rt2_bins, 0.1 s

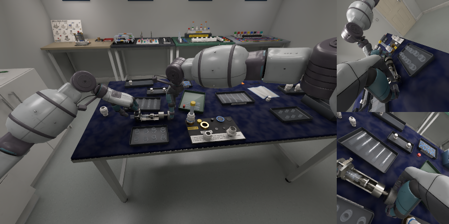R 795 -32 35, -44 1 -90, 90 1 -44, 34, tips 21 20 153, 21 95 154, 8 54 92. L 769 180 60, 27 -12 -95, -1 99 -13, 17, tips 21 -32 153, 23 -84 155, 9 -55 93. Base. Head -1 40. Camera 252 -3 505, 76 -2 -64, -2 -100 0

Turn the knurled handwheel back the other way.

0 128 128 128 128 123 128 190 128 127 128 128 129 128 128 128 128 128 128 128 128 128 128 223 128 128 128 128 128 128 128 128 128 128 128 128 128 128
